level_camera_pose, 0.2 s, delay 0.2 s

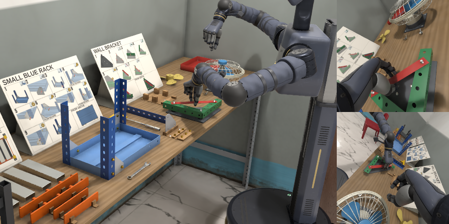R 257 585 2217, 0 100 -1, -58 0 -82, 7, tips 15 31 124, 15 63 125, 6 43 74, -10 40 66, -21 39 59. L 165 787 1987, -2 100 5, 25 6 -97, 23, tips 14 -28 124, 24 -65 125, 6 -65 125, -10 -43 55, -22 -42 51. Base. Camera 1638, 2 39 92, 100 -5 0
R564646804500600499442500418007t500500500i500500500m500500500r500500500l500500500 L541697747498600505525506403023t500500500i500500500m500500500r500500500l500500500 B500500500

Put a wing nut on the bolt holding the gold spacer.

Ri500499500 L541697747498600505525506403033t500505500i500493500m500494500r500502506l500503504
